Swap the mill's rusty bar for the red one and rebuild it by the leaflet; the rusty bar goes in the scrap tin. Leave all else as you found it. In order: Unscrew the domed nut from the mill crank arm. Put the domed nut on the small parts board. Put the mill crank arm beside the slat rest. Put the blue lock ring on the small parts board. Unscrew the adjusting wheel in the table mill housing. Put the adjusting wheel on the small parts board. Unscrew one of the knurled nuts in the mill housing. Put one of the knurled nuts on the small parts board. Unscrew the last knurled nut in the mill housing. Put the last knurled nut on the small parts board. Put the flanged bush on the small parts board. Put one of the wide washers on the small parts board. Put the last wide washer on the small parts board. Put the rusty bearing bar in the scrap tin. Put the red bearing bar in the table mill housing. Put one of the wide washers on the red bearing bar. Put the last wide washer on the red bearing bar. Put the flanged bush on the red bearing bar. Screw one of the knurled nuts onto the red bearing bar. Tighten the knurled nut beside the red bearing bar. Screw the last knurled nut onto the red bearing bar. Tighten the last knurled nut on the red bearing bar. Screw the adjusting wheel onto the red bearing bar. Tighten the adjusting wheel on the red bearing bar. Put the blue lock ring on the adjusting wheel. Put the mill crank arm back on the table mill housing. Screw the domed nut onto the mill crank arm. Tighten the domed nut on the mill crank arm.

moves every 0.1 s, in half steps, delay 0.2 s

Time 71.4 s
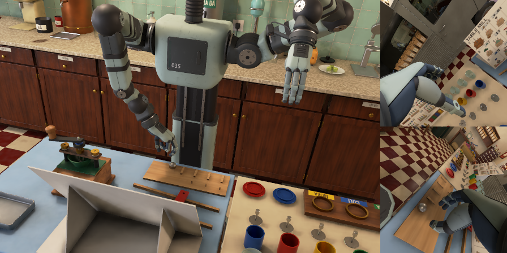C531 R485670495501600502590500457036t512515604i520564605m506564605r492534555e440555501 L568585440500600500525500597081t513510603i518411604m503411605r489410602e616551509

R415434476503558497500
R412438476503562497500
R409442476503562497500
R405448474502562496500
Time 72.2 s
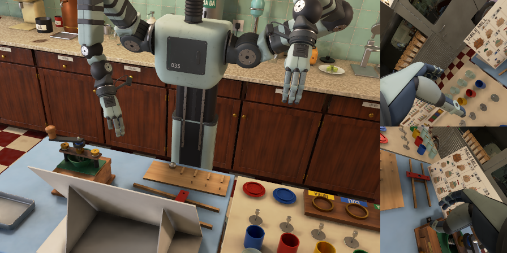C531 R448645484509600502529500404036t512515604i520564605m506564605r492534555e429533526 L567585440500600500525500597081t513510603i518411604m503411605r489410602e616551509

R394482470500546497500
R398496472500538497500
R408514477500528497500
R433530484500518497500
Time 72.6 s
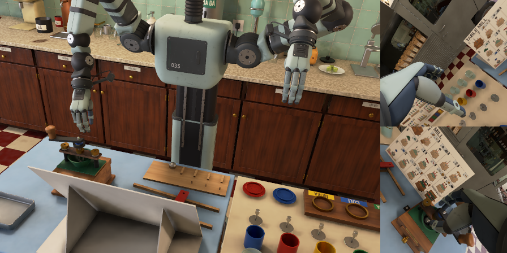C531 R426639477512599499489500401036t512515604i520564605m506564605r492534555e428530532 L567585440500600500525500597081t513510603i518411604m503411605r489410602e616551509

R467540492499510498500
R490540501
R501530504
R503518503
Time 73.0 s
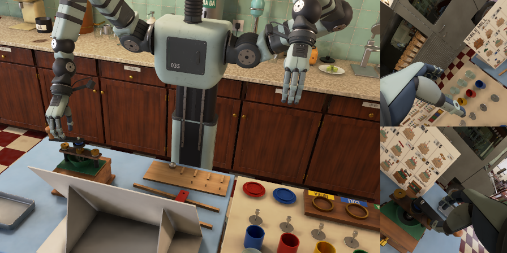C531 R411645473514599497474501403036t512515604i520564605m506564605r492534555e420536529 L567585440500600500525500597081t513510603i518411604m503411605r489410602e616551509

hold
hold
R500500503
hold
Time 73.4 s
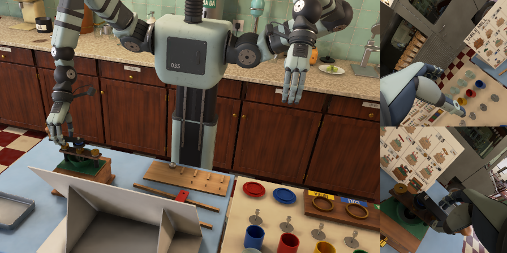C531 R411649473514599496474500403036t512515604i520564605m506564605r492534555e418539526 L567585440500600500525500597081t513510603i518411604m503411605r489410602e616551509

Rt500503500i500497500m500496500
Rt500505500i500495500m500495500
Rm500495500
Rt500504500i500495500m500495500
Rt500504500i500496500m500495500
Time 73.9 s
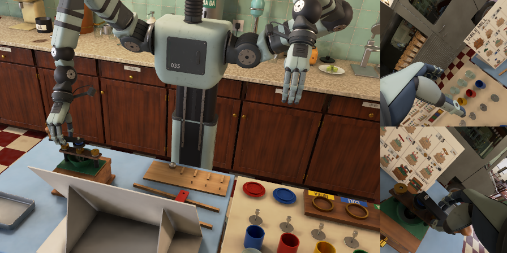C531 R411650473514599496474500403028t512519604i520560605m506560605r492534555e418539526 L567585440500600500525500597081t513510603i518411604m503411605r489410602e616551509

Ri500496500m500495500
Rt500504500i500496500m500494500
Rt500504500i500496500m500494500
Rt500504500i500495500m500497500
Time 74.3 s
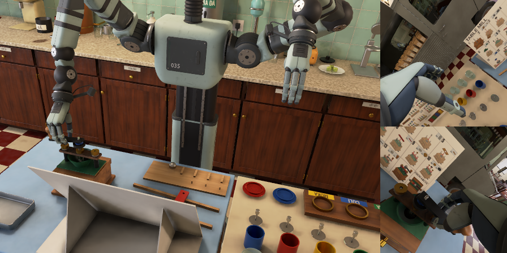C531 R411650473514599496474500403021t513522604i520555605m506555606r492534555e418539526 L567585440500600500525500597081t513510603i518411604m503411605r489410602e616551509

Rt500499500i500495500m500500499
Rt500506498i499498499m499496498
Rt501517495i499493497m499490496r500500498
Rt503527490i498489495m499486494
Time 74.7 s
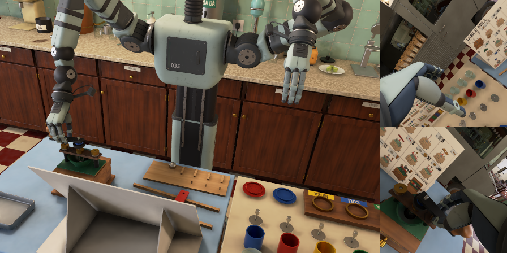C531 R411649473514599496474500403018t513522605i520552606m506553605r492534555e418539526 L567585440500600500525500597081t513510603i518411604m503411605r489410602e616551509

Rt503528488i498487495m499486493r500500497
R500498503500500503500
R501494502501500507500t503527489r500500498
R501492502502500511500m500486493r500500498
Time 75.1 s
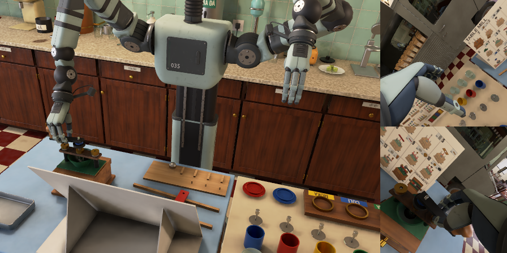C531 R411650473514599496474500403014t513525604i520552605m505551605r492534553e418539526 L567585440500600500525500597081t513510603i518411604m503411605r489410602e616551509

R501490502503500513500r500500498
R501488502503500513500
R501484502502500509500m500486494r500500498
R500482503
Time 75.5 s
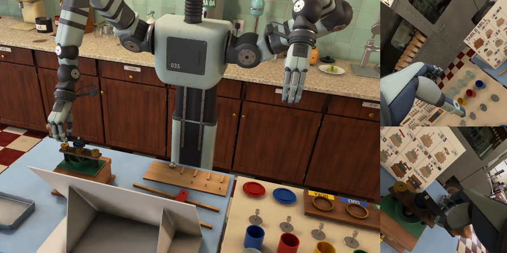C531 R411648473504600499474500403014t513525604i520552605m504551605r492534550e425536524 L567585440500600500525500597081t513510603i518411604m503411605r489410602e616551509

R500480503
R498478501t502527489r500501498
R498476501
R510472499500496500500
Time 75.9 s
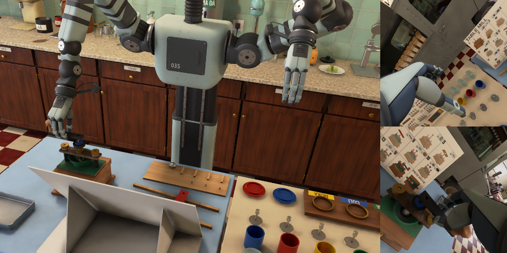C531 R412644473503600499474500403014t513525604i520552605m505551606r492534548e427533526 L567585440500600500525500597081t513510603i518411604m503411605r489410602e616551509

R530468495500490500500
R555474487500482500500r500501499
R582492481500470500500
R598514478498458501500
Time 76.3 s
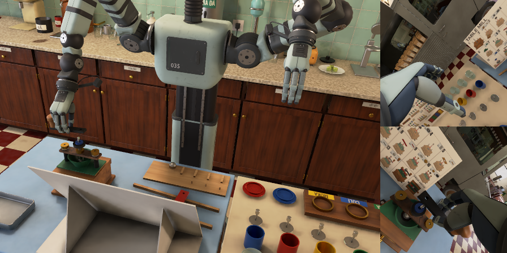C531 R418638471503600500481500402014t512525604i520552605m505551606r492535547e432530528 L567585440500600500525500597081t513510603i518411604m503411605r489410602e616551509

R599530477498448501500
R596540477500440500500
R595550478500434500500
R591558479498432501500
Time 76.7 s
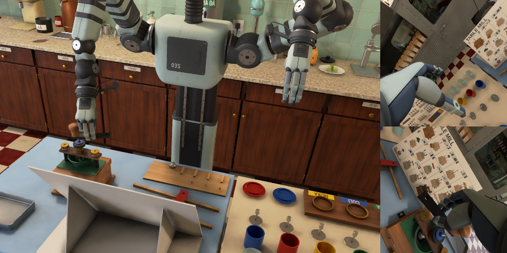C531 R437643466502600500513500401014t512525604i520552605m505551606r492536546e435532523 L568585440500600500525500597081t513510603i518411604m503411605r489410602e616551509

R585562481498432501500
R583568483499432498500
R581572483499434498500
R578574482497440500500
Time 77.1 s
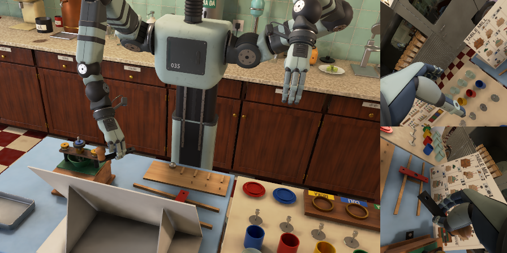C531 R457656461500600501560501420014t512525604i520552605m505551606r492536546e436544510 L567585440500600500525500597081t513510603i518411604m503411605r489410602e616551509

R576574484498448501500
R568572486500458500500
R553568491499470498500
R533558495497482500500
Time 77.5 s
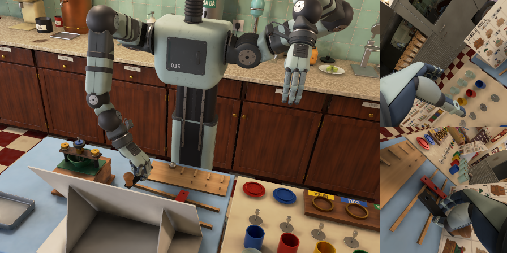C531 R474673456500600501588501453014t512525604i520552605m505551606r492536546e442562497 L567585439500600500525500597081t513510603i518411604m503411605r489410602e616551509

R513542499498492501500
R500524503500496500500
R497510503
hold
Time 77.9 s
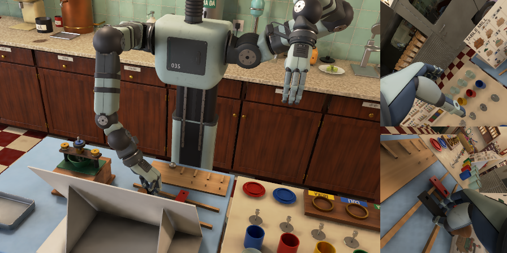C531 R481684455500600501593501464014t512525604i520552605m505551606r492536546e446576492 L567585439500600500525500597081t513510603i518411604m503411605r489410602e616551509

hold
hold
R498510501
R498522501
R498526504
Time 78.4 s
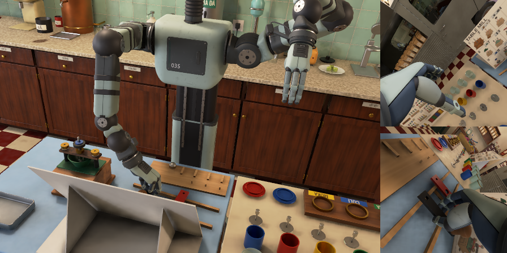C531 R481685455500600501594500465014t512525604i520552605m505551606r492536546e446577492 L567585440500600500525500597081t513510603i518411604m503411605r489410602e616551509

R498520504
R498510504
hold
hold
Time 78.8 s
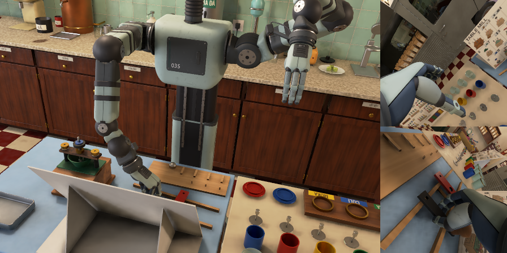C531 R481690455500600501593500464014t512525604i520552605m505551606r492536546e446582491 L567585439500600500525500597081t513510603i518411604m503411605r489410602e616551509

hold
Rt502520493i499490497m500489495
Rt500507498i500497499m500496498
Rt500499500i500501500m499500500
Rm499501500
Ri500501500
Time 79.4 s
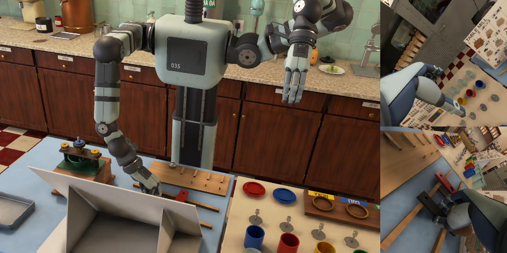C531 R480691455500600500593500464016t512524604i520552605m505552606r492536546e446582491 L567585440500600500525500597081t513510603i518411604m503411605r489410602e616551509

Rt500500499i500501500m500501500
R498500501t500498500i500503500m500503500
Rt500494500i500507500m500509499r500499503
Rt501492500i500508500m501510499r500499504
Rt501495500m501507499r500500505
